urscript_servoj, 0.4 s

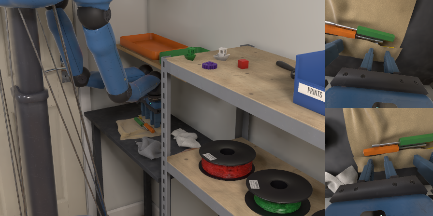R joints -34 18 71 0 -89 37, 465 47 32, 0 0 -100, 4 100 0, 31. L joints -7 7 86 0 -93 4, 480 166 32, 1 0 -100, 5 100 0, 32. Torso joints 723. Base. Camera -527 -1724 899, 47 81 -36, 86 -50 0
servoj([-0.5995, 0.3212, 1.2399, -0.0026, -1.5613, 0.6434]) # right
rq_move(171) # right
servoj([-0.1234, 0.1293, 1.5027, -0.0002, -1.6274, 0.0766]) # left
rq_move(168) # left
set_torso([0.723])
set_base([0.000, 0.000, 0.0000])

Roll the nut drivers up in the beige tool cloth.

servoj([-0.5989, 0.3208, 1.2347, -0.0036, -1.5578, 0.6431]) # right
servoj([-0.1229, 0.1307, 1.4954, 0.0008, -1.6227, 0.0761]) # left
